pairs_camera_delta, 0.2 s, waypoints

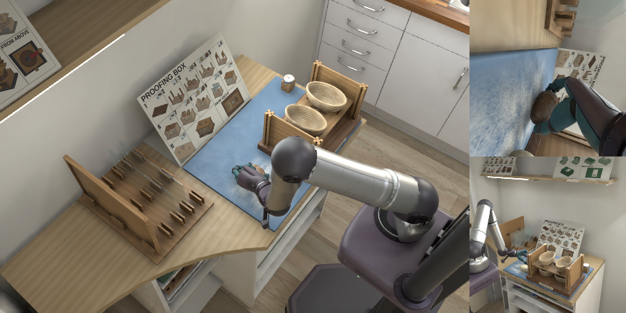R 63 57 1473, 23 -34 91, -96 -22 16, 78, tips 15 0 125, 24 92 126, 6 92 125, -10 41 58, -21 40 52. Base. Camera 1283, -1 -57 -82

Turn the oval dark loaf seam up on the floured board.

position x=+1 y=-7 z=-10 grip=-17 thumb thumb_x=+0 thumb_y=+12 thumb_z=+1 index index_x=-1 index_y=-5 index_z=+0 middle middle_x=+0 middle_y=-5 middle_z=+0 ring ring_x=+0 ring_y=+1 ring_z=-1 little little_x=+0 little_y=+1 little_z=-1 | base forward=+0 left=+0 turn_left=+0.0
